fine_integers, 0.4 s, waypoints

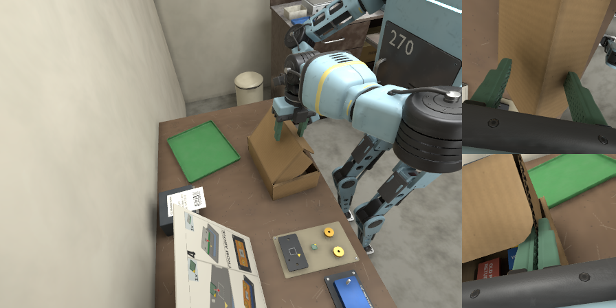R 410 -101 927, 94 0 -35, -1 -100 -5, 2. L 429 31 991, 11 0 -99, -99 -4 -11, 62. Base. Camera 643 529 1505, -5 -67 -74, -97 19 -11
41041,-10107,92671,-25521,597,-17751,209,42856,3073,99138,-22111,21216,-1152,6207,0,0,0

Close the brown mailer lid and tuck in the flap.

41250,-10177,92946,-25679,717,-17792,0,42164,3134,100496,-21648,20778,-1868,5392,13,-2,-1
